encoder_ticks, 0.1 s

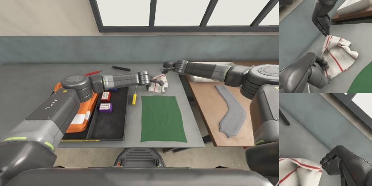R joints 91 37 -111 78 41 -31 68, 672 -197 65, 26 5 -97, 95 16 26, 0, tips 15 42 124, 25 49 125, 5 42 122, -10 43 56, -22 42 51. L joints 77 9 -95 77 39 -59 67, 563 -69 16, 5 -2 -100, -96 29 -5, 23, tips 15 -25 124, 24 -62 125, 6 -64 125, -10 -41 66, -22 -39 59. Torso joints 278. Base. Head 0 50. Camera 94 -1 560, 60 0 -80, 0 -100 0
3081,2467,787,2934,2512,1695,2826,0,15,42,124,25,49,125,5,42,122,-10,43,56,-22,42,51,2923,2148,969,2925,2490,1381,2814,23,15,-25,124,24,-62,125,6,-64,125,-10,-41,66,-22,-39,59,278,0,0,2048,2049,2618

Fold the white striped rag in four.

3081,2467,786,2933,2513,1695,2825,1,20,74,107,18,31,117,4,31,115,-10,42,56,-21,41,51,2919,2148,967,2923,2484,1384,2817,16,15,-29,124,24,-57,125,6,-60,125,-10,-40,66,-22,-39,59,278,0,0,2048,2050,2618
